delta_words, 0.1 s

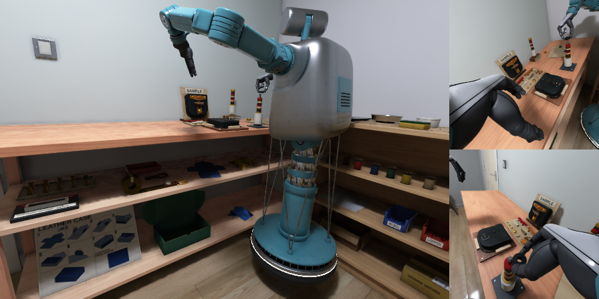R 235 -58 1377, -12 86 -49, -94 6 34, 15, tips 15 24 124, 15 63 125, 6 44 63. L -145 -105 976, 34 94 5, 13 0 -99, 81, tips 15 1 124, 21 -95 126, 5 -95 125. Base. Camera 996, 1 24 97, 100 -5 0

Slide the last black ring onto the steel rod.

R left 3 near 5 tipaway 0 close 15t501515496i502486496m500500500 L right 0 close 1t500500500i500499500 B500500500
